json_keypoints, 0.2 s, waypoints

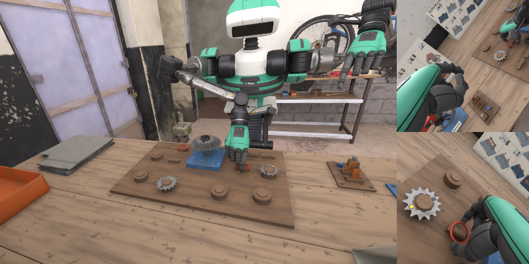R 526 2 36, 2 1 -100, 100 -1 2, 23, tips 15 21 125, 15 73 125, 6 44 68, -10 40 60, -21 40 55. L 395 300 281, 0 -1 -100, -91 42 0, 0, tips 33 -78 94, 29 -110 122, 6 -40 64, -10 -38 59, -22 -37 54. Base. Camera 1054 43 421, -85 -31 -43, -29 95 -10
{"right": {"points": [523.2, 0.8, 155.5, 504.3, 1.8, 35.1, 547.3, 1.4, 36.0], "thumb": [15.2, 20.7, 124.6], "index": [15.1, 73.5, 125.4], "middle": [6.0, 44.0, 67.9], "ring": [-9.5, 40.1, 60.0], "little": [-21.1, 40.0, 54.6]}, "left": {"points": [395.5, 300.9, 401.1, 386.1, 304.1, 281.1, 404.2, 295.7, 281.1], "thumb": [32.6, -78.2, 94.3], "index": [28.6, -109.7, 121.7], "middle": [5.7, -40.3, 64.3], "ring": [-9.9, -37.9, 58.6], "little": [-21.9, -37.0, 54.3]}, "base": [0.0, 0.0, 0.000]}

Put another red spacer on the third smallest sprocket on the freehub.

{"right": {"points": [523.3, 0.9, 156.3, 511.8, 1.8, 36.1, 540.0, 1.5, 36.7], "thumb": [15.6, 32.4, 122.6], "index": [16.3, 62.5, 123.6], "middle": [6.0, 44.0, 65.3], "ring": [-9.6, 40.2, 58.7], "little": [-20.9, 39.9, 53.7]}, "left": {"points": [395.4, 300.9, 401.1, 386.0, 304.1, 281.1, 404.1, 295.6, 281.2], "index": [28.8, -110.3, 121.2], "middle": [5.7, -39.7, 64.4], "ring": [-10.0, -37.4, 59.2], "little": [-21.7, -37.1, 54.3]}, "base": [-0.1, 0.1, 0.000]}
